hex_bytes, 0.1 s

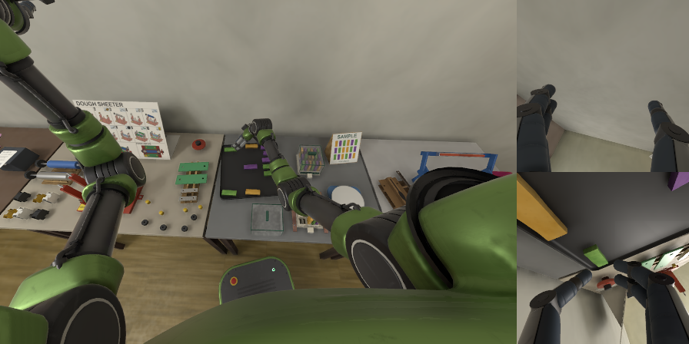R -120 717 646, -67 74 -3, -19 -21 -96, 30, tips 0 -24 146, 12 23 147, -12 23 146. L -498 54 506, -39 -28 88, -22 95 21, 126, tips 0 75 145, 12 -74 147, -12 -74 147. Base. Head -14 57. Camera 781, 0 84 54, 100 0 0

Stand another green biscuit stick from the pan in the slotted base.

8077E781A7FF7C17EBC22800800800800800800800800800800800800800800800000800800800800800800800800800800800800800800
